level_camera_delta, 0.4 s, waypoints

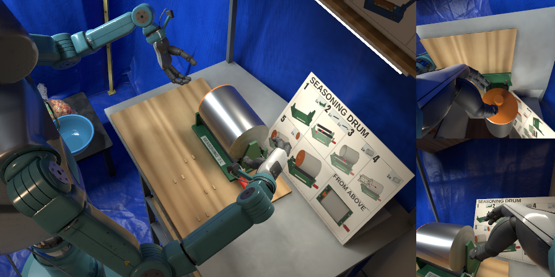R 159 1000 702, -23 60 77, 85 -26 45, 78, tips 15 0 124, 21 94 125, 4 93 125. L -43 1045 1044, 86 21 -45, 32 -93 17, 52, tips 13 -13 124, 21 -80 126, 4 -81 125. Base. Camera 1234, 1 80 60, 100 -1 0

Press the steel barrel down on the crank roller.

R499547501494500498501t500500500i500500500m500500500 L500500500500500500499t500500500i500500500m500499500 B500500500
